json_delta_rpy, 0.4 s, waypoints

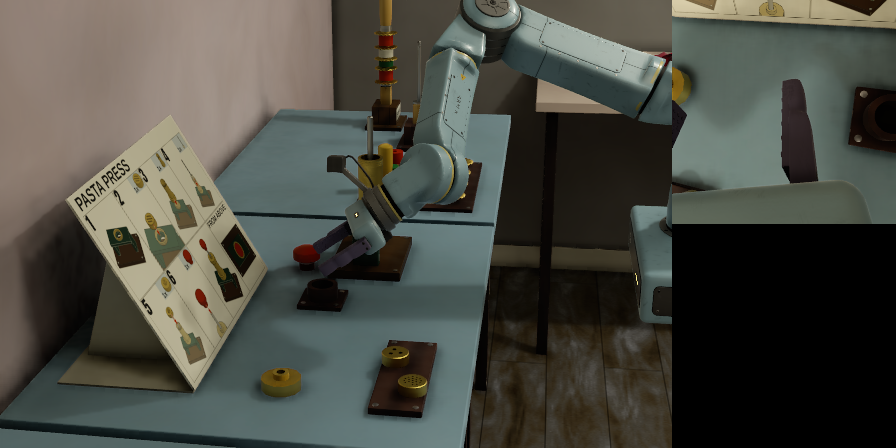R 647 296 131, 81 25 -53, 30 -95 1, 72. Camera 332 1792 727, 18 -92 -34, -98 -19 -2

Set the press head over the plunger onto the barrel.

{"arm": {"position": {"x": 27.9, "y": 150.4, "z": -65.4}, "rotation": {"roll": 0.8, "pitch": 0.1, "yaw": 9.3}}}
